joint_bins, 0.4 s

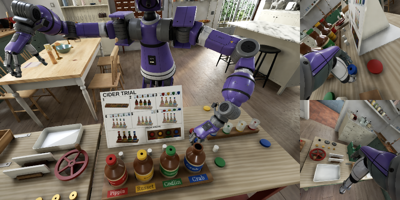R joints 105 73 -62 97 -104 81 -155, 516 -395 409, 0 0 -100, 100 -6 0, 96, tips 15 -12 123, 21 106 124, 4 106 125, -13 107 122. L joints 75 74 -96 87 130 -30 -77, 403 355 33, -1 0 -100, -57 82 0, 42, tips 15 -19 124, 24 -77 125, 6 -76 125, -10 -40 66. Torso joints 487. Base. Camera 871 262 643, -74 -26 -62, -30 95 -4

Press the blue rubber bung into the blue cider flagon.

128 128 128 128 128 128 128 255 128 128 128 128 128 128 128 128 128 128 128 128 127 127 128 127 129 128 127 79 128 125 128 128 134 128 128 133 128 128 128 128 128 128 128 128
